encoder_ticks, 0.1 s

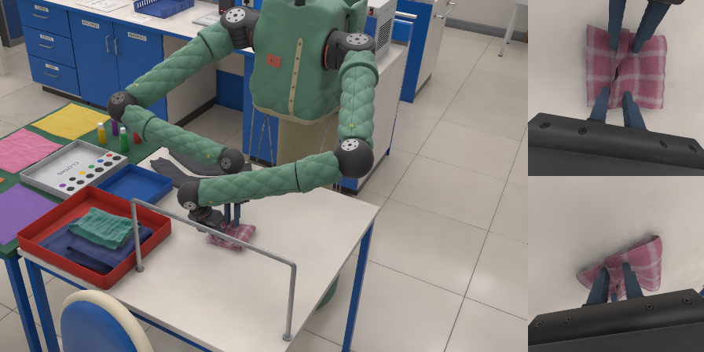R joints 64 29 -93 117 41 -73 93, 635 71 23, 35 24 -91, -4 97 24, 23. L joints 80 25 -104 90 93 -93 65, 719 69 24, -35 24 -91, 5 97 23, 23. Torso joints 730. Base. Camera 1940 863 1242, -74 -38 -56, -48 87 4
2773,2382,995,3378,2509,1216,3103,23,2953,2337,870,3069,3108,987,2790,23,730,0,0,2048

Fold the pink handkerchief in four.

2786,2370,983,3376,2512,1164,3109,37,2945,2347,883,3072,3120,1019,2780,38,731,0,0,2048
